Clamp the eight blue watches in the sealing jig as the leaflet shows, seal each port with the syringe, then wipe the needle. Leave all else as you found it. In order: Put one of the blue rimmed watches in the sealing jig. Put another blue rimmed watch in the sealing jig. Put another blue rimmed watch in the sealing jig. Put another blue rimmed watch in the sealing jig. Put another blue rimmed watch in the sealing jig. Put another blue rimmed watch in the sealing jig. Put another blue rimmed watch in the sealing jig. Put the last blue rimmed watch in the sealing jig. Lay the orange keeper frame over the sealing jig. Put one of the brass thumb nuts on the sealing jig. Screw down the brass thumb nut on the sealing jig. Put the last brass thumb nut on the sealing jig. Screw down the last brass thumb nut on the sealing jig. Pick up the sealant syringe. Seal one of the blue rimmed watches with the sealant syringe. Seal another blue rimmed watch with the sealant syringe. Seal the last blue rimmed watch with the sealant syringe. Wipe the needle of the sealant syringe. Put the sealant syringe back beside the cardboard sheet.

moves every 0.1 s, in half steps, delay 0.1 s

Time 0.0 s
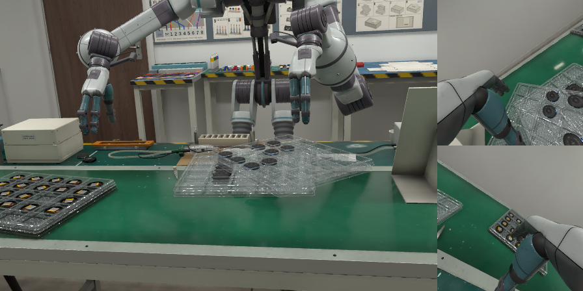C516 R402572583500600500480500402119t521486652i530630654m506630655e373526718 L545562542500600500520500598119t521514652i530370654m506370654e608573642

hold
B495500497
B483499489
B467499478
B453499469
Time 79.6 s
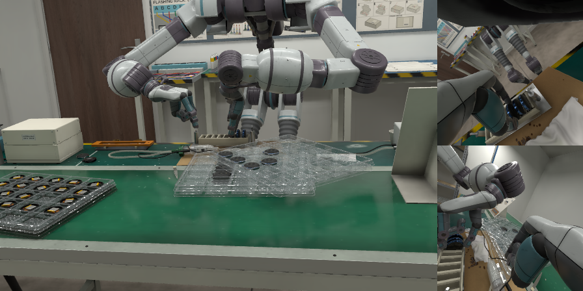C516 R469584610542590486563460434000t530554600i526560654m508554593e385551736 L502596634482598496484493402021t522469653i522411655m509444579e612549621

L500508500
L500500500t500492498i501509498
Lt500495499i501506499m500501502
Lm500501504
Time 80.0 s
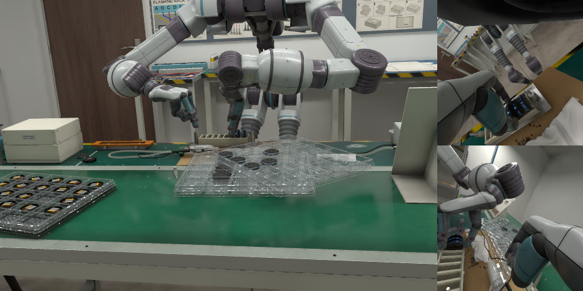C516 R469584610542590486563460434000t530554600i526560654m508554593e385551736 L502596634482598496484493402021t521469653i522412655m509444579e612549621

hold
hold
hold
L500500498t500496499i500504499
Lt500499500i500501500
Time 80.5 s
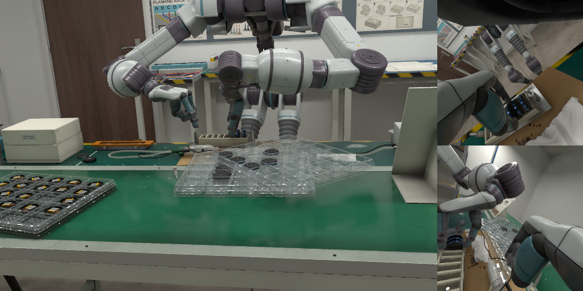C516 R469584610542590486563460434000t530554600i526560654m508554593e385551736 L502596634481598496484493402021t521469653i522411655m509445583e612549621

Lt500501500i500499500
hold
Lt500501500i500499500
Lt500502500i500499500
Lt500505500i499496500
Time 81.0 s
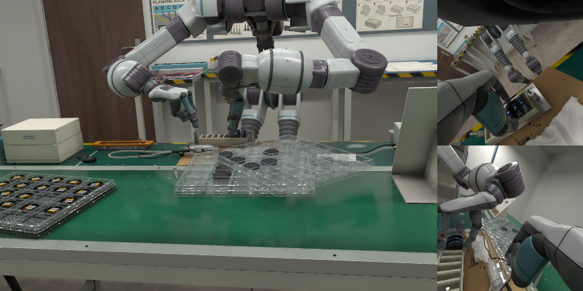C516 R469584610542590486563460434000t530554600i526560654m508554593e385551736 L502596634481598496484493402023t521471653i522409655m509445583e612549621

Lt500504500i499495500
Li500497500
Lt500502500i500500499m500501503
Li500502500m500501506
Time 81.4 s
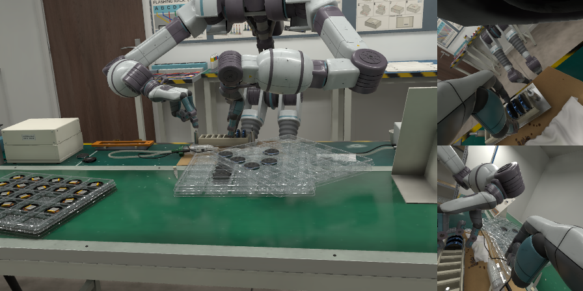C516 R469584610542590486563460434000t530554600i526560654m508554593e385551736 L502596634481598496484493402029t521475653i521405655m509445583e612549621

Li500502500m500500507
Lm500500506
Lm500500504
hold
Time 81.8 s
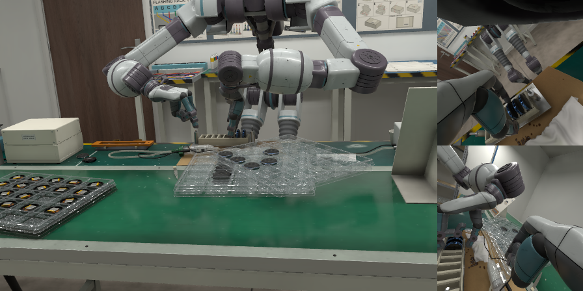C516 R469584610542590486563460434000t530554600i526560654m508554593e385551736 L502596634481598496484493402029t521476653i522407655m509446590e612549621

L500496500m500500502
L500490500
L502476500
L501454496500498498500
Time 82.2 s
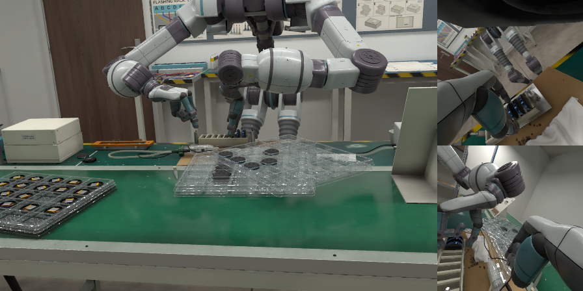C516 R469584610542590486563460434000t530554600i526560654m508554593e385551736 L502595634481598496484493402029t521476653i522407655m509446593e612549621

L507440482503486495500i500501500
L516438458506466491500
R502500500500502500500 L530450430509444486500
R507498496500506500500 L540460406512426481500i500501500e553466497
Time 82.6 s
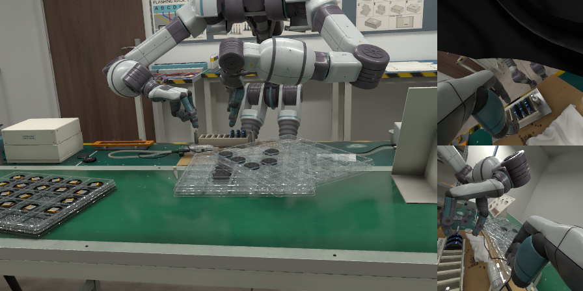C516 R469584610542589486563460434000t530554600i526560654m508554593e385551736 L503585630485599496495495400029t521476653i522407655m509446593e613545619

R516496490500514500500 L541470402512422479500t500499500e553466499
R529494482502528500500 L535476411510430481500i500501500
R538490476502538498500 L530482426509440484500i500501500
R544486475502542498500 L529484433507446486500
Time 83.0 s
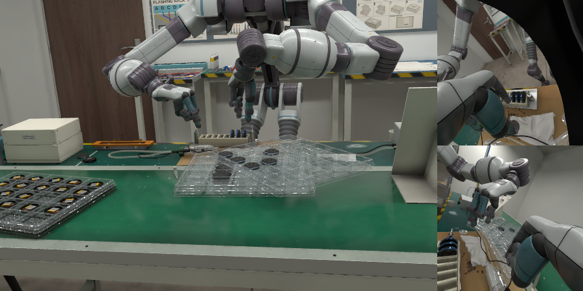C516 R472583608541590482556460427000t530554600i526560654m508554593e385550736 L512578611501600500545500410028t521475653i522408655m509446593e623538618

R547484472500542498500e539554492 L527488441506454491500i500501500
R547484472500542498500e572594493 L524492446507458492500
R545488472500542498500e594614491 L522494448507460492500
R543490471500544500500e603610483 L522496448509460492500
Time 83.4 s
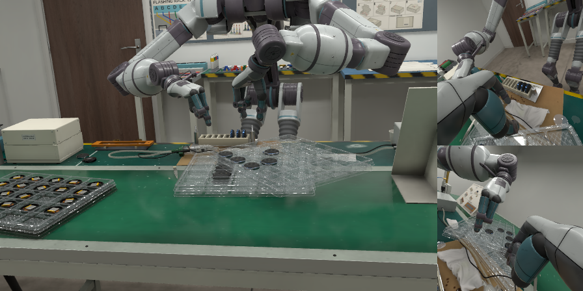C516 R481580602536589472532460414000t530554600i526560654m508554593e392560734 L517575599509599508573499431027t521475653i522409655m509446593e629535619

R550488465500552500500e603590462 L526500439511456496500
R561488459500560500500e604570438 L532508428514448499500
R572490452500564500500e604552413 L539514420516440499500
R589500439502570500500e614534380 L546520409520430500500
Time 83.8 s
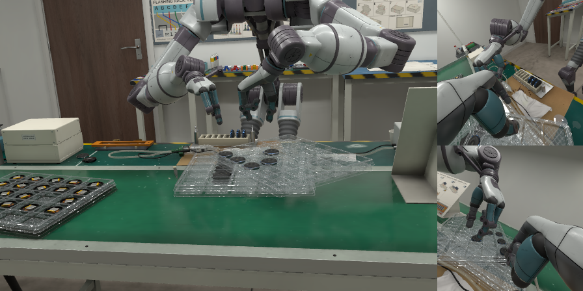C516 R491578594526589463500461408000t530554600i526560654m508554593e412579727 L522575587508598520591501459027t521475653i522409655m509446593e634534621

R606512429502574498500e628510347 L552526395523420501500
R615522423502576500500e632482330 L556530388525414503500
R611530426502572500500e628454328 L555532393523416503500
R586534443502554502500e603452368 L546536415519430502500
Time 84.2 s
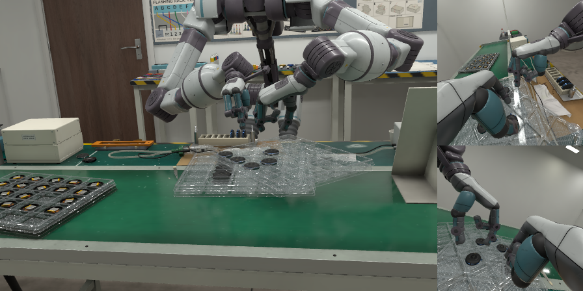C516 R511580580508589456454464419000t530554600i526560654m508554593e437582699 L532579567493593537599502513027t521475653i522409655m509446593e642534625

R554540464502536502500e579476428 L533542440513450501500
R523534485500518502500e548496474 L516538470504472501500
R507520496 L504528489500488500500
L498518502
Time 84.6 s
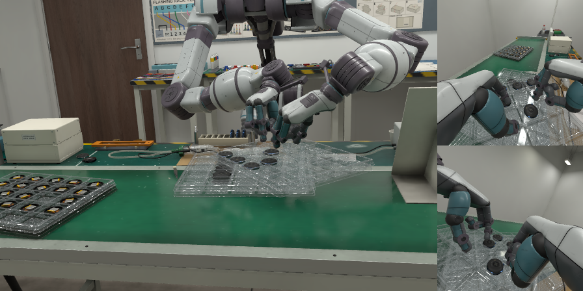C516 R523588572495590456433464435000t530554600i526560654m508554593e453576681 L538587553477588542587500549027t521475653i522409655m509446593e646536629

hold
R500500498
hold
R500502500 L500502500
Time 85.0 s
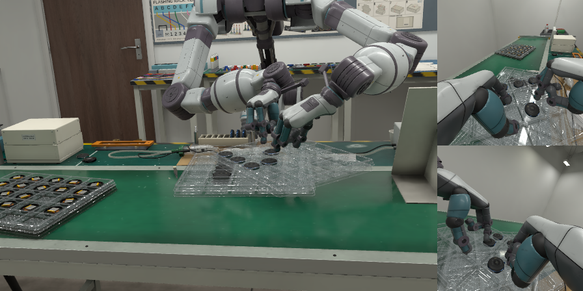C516 R523589572494589456433463435000t530554600i526560654m508554593e454576681 L538589553477588541587500550027t521475653i522409655m509446593e646537629

R499510496 L500506498
R497520495 L498512498
R497522495 L498516498
R499520496 L498516500
